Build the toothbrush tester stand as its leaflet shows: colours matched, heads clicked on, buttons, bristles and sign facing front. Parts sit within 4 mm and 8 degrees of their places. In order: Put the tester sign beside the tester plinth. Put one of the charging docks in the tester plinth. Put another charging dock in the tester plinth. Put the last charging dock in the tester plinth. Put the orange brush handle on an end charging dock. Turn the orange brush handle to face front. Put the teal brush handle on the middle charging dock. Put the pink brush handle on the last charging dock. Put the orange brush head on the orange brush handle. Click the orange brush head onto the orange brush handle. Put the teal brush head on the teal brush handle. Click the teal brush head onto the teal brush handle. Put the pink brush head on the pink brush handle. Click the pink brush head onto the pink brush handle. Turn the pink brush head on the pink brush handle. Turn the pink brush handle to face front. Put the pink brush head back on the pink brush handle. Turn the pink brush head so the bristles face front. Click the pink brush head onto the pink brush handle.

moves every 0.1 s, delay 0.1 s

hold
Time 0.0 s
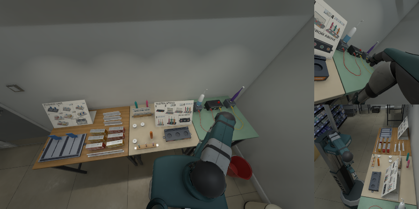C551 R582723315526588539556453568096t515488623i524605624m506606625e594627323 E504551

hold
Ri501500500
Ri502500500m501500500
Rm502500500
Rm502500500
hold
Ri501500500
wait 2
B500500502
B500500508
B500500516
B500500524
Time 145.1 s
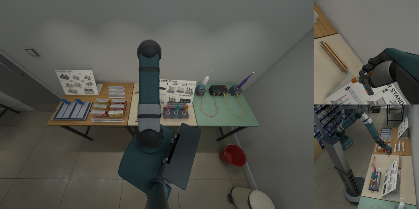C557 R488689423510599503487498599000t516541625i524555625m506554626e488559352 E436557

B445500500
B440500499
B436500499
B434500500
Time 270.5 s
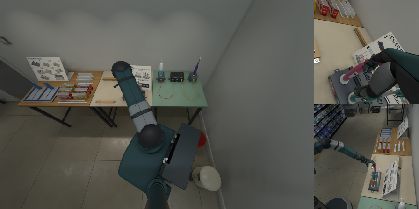C557 R411703433502600499454502589048t515515624i524578625m506578625e453586356 E436557

hold
Ri498504500
hold
hold
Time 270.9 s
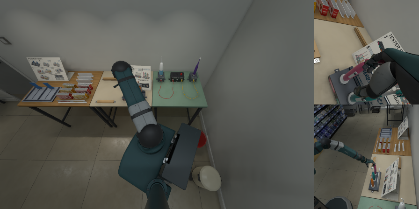C557 R411703433502600499454502589048t515515624i524577625m506578625e453586356 E436557

Ri498504501
hold
Rm502499500
hold
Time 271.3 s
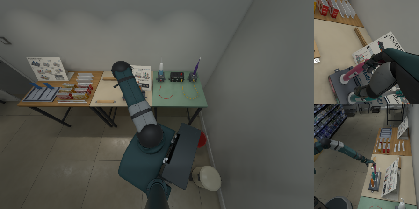C557 R411703433502600498454502589049t515515624i524579626m506578625e453586356 E436557

hold
hold
hold
hold
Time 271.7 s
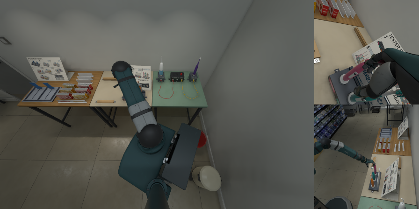C557 R411703433502600498454502589048t515515624i524579626m506578625e453586356 E436557

Ri498502499
hold
hold
hold
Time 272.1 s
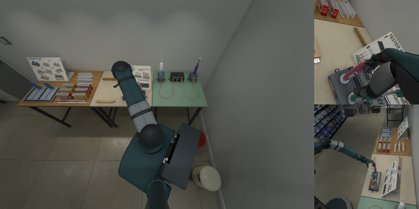C557 R411703433502600498454502589048t515515624i524578625m506578625e453586356 E436557

hold
hold
Ri498504500
hold
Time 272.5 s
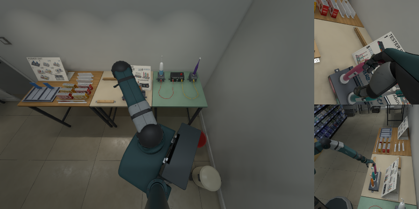C557 R411703433502600498454502589048t515515624i524577625m506578625e453586356 E436557

hold
hold
hold
hold
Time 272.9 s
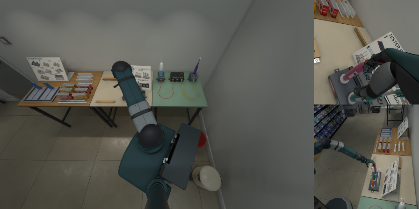C557 R411703433502600498454502589048t515515624i524578625m506578625e453586356 E436557

Ri498504500
hold
hold
Ri498504501
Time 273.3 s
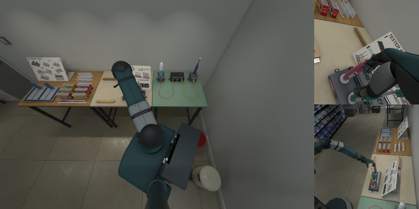C557 R411703433502600498454502589048t515515624i524578625m506578625e453586356 E436557

Rm502500501
R499499500499500500500i498504500
R499498499497500499500
R500498499495500498500
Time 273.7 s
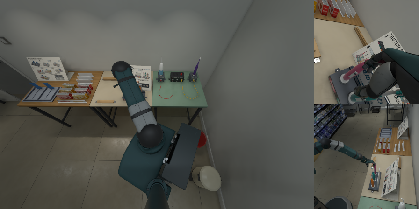C557 R411703433503600497454504589049t515515624i524579626m506579626e453586356 E436557

R500498500495500497500m502499499
R500499500495500498500i498502500
R500499499495500498500m502497499
R500498499494500497500i498501500
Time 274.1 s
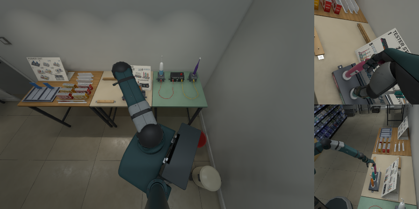C557 R411703433507599489455513588050t515515624i524580626m506580626e453588356 E436557

R500498499494500497500i498501500
R500498500495500497500i498500499m502496499
R501498500495500498500
R501498499495500498500
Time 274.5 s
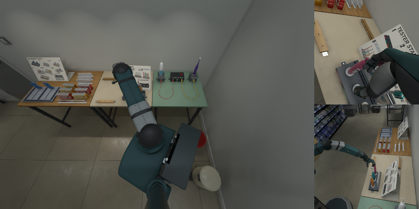C557 R411702433511597480455522587049t515515624i523578625m507580625e453590357 E436557

R500498499495500498500
R500498499496500498500m501496500
hold
Ri499503501
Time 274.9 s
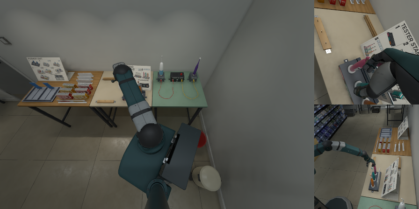C557 R412701432514596474456530585048t515515624i523577625m507579625e453592357 E436557

Rm501495500
Ri499503501
Ri499503500
hold
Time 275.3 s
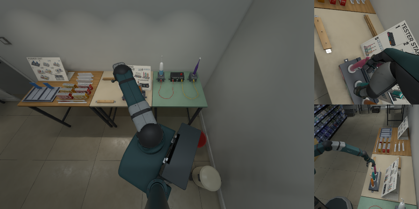C557 R412701432514596474456530585048t515515624i523578626m507578625e453593357 E436557

hold
hold
hold
Ri500502499
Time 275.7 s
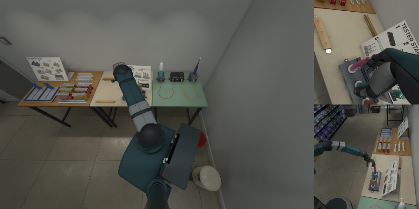C557 R412701432514596474456530585048t515515624i523579626m507578625e453593357 E436557

Rm501497499
hold
Rm501498500
Rm501499500
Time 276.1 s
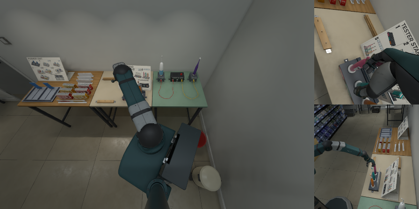C557 R412701432514596474456530585048t515515624i524579625m507576625e453593357 E436557

Rm501500500
hold
Ri499501501m501500500
hold
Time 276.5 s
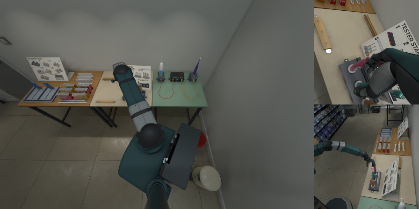C557 R412701432514596474456530585048t515515624i524580625m507577625e453593357 E436557

Ri499500501m501500500
hold
Ri499499500
hold
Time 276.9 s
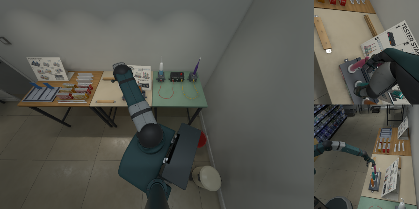C557 R412701432514596474456530585049t515515624i524579626m507578625e453593357 E436557

Ri499500499
Rm500499500
Rm500499500
Rm500499500
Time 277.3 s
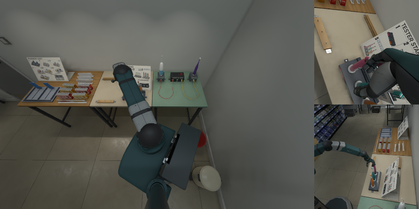C557 R412701432514596474456530585048t515515624i523578625m507578625e453593357 E436557

hold
hold
hold
hold
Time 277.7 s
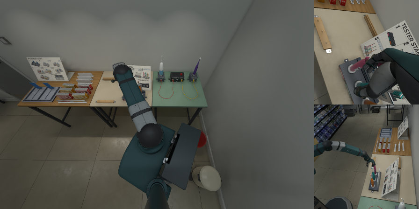C557 R412701432514596474456530585048t515515624i523578625m506578625e453593357 E436557

hold
Ri500501500
hold
hold
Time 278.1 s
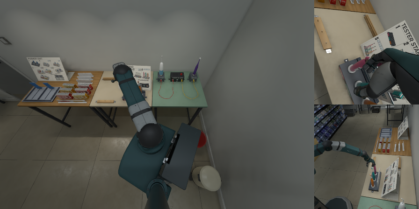C557 R412701432514596474456530585048t515515624i524578625m506578625e453593357 E436557

Rm501500500
Ri500501501
hold
Rm500499500
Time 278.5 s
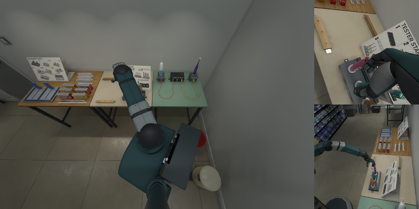C557 R412701432514596474456530585049t515515624i524579626m507579625e453593357 E436557

hold
hold
Ri499500499
hold
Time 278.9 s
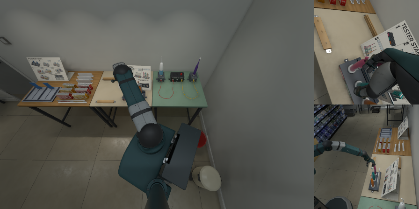C557 R412701432514596474456530585049t515515624i524579626m506578625e453593357 E436557

hold
hold
hold
hold
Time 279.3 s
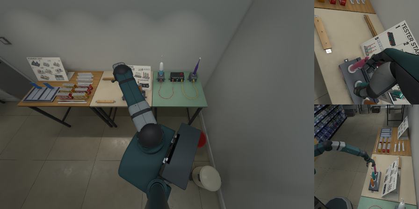C557 R412701432514596474456530585048t515515624i523578625m506578625e453593357 E436557

hold
hold
hold
Ri500500501
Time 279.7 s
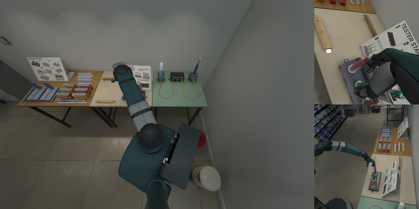C557 R412701432514596474456530585048t515515624i523578625m506578625e453593357 E436557

hold
hold
hold
Ri500500499m501500500
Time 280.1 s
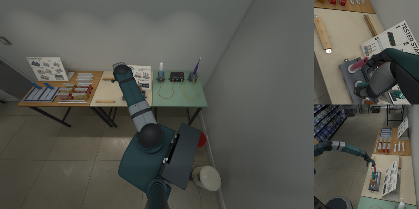C557 R412701432514596474456530585048t515515624i524578626m506578625e453593357 E436557

hold
hold
hold
Ri500501500
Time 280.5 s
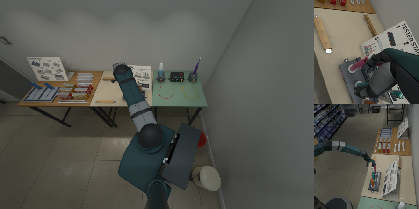C557 R412701432514596474456530585048t515515624i524578625m507579625e453593357 E436557

hold
Rm500500501
Ri500502500
hold
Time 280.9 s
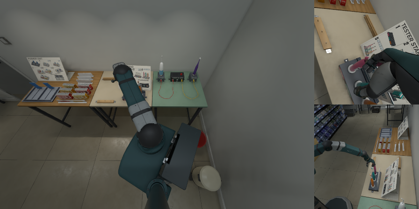C557 R412701432514596474456530585048t515515624i524578625m507579626e453593357 E436557

Rm500499499
hold
hold
R500500500502500501500i500500501
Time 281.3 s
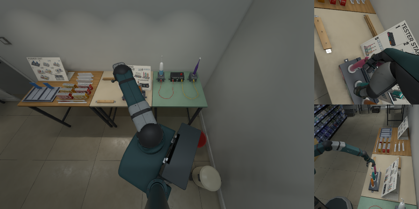C557 R412701432514596474456530585049t515515624i524579625m506579625e453593357 E436557

R500500501505500502500
R500500500506500503500
R501500500506500503500i499499500m500499500
R501500500506500503500
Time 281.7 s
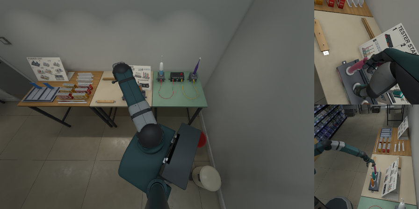C557 R412702432511597480456522587049t515515624i524579626m506579625e453590357 E436557

R501501500506500503500
R500500500506500503500
R500500499506500503500
R500501499507501504500
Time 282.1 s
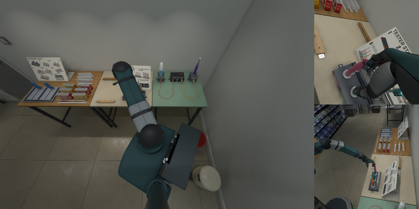C557 R412702433507599489455513588048t515515624i524578626m506578625e454587356 E436557

R501501500507501504500i500500499
R501500501506500503500m501501500
R500500500505500502500
Ri500502500
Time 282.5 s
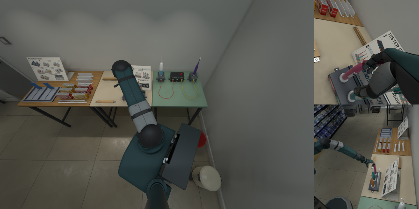C557 R412702433502600498455502589047t515515624i524577625m506578625e454585356 E436557

hold
Ri499503500
hold
Rm501501500
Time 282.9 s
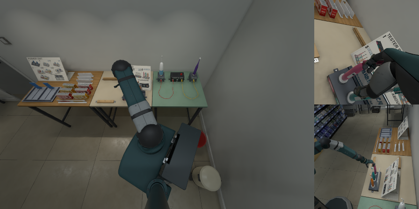C557 R412703433501600500455501589048t515515624i524577625m506578625e454585356 E436557

hold
hold
R499500500i499503501
hold
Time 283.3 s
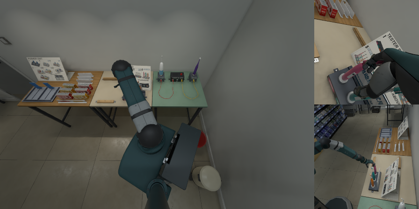C557 R412703433501600499455501589048t515515624i524578625m506579625e454585356 E436557

hold
hold
hold
Ri500501500
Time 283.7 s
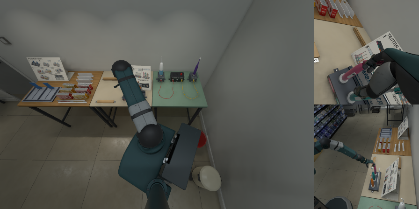C557 R412703433501600499455501589049t515515624i524579626m506579625e454585356 E436557

hold
hold
Ri499501499
Ri499500499
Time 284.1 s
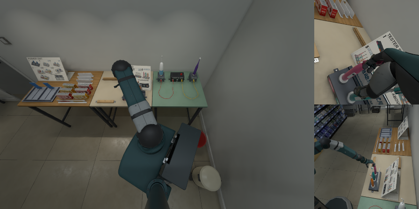C557 R412703433501600499455501589049t515515624i524579626m506579625e454585356 E436557

hold
hold
hold
Ri499502500
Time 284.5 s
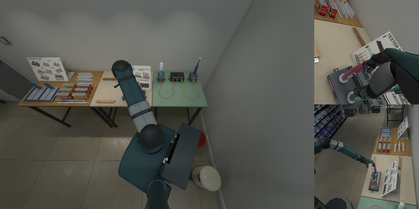C557 R412703433501600499455501589048t515515624i524578625m506579625e454585356 E436557

hold
hold
hold
Ri499502501
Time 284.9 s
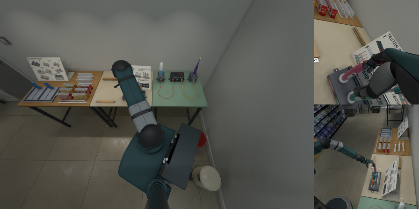C557 R412703433501600499455501589048t515515624i524578625m506579625e454585356 E436557

Ri499503501
hold
hold
Ri499501500m501500501
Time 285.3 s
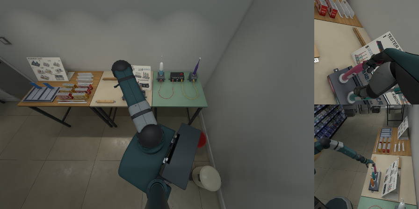C557 R412703433501600499455501589049t515515624i524579626m506579625e454585356 E436557

hold
hold
Ri499501499
Rm501500499
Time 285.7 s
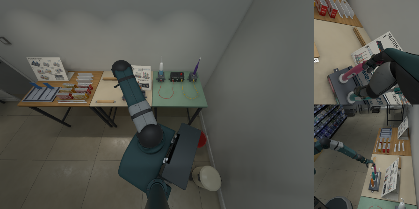C557 R412703433501600499455501589049t515515624i524579626m506579626e454585356 E436557

hold
hold
R499497500497500499500m501500500
R499496500494500497500
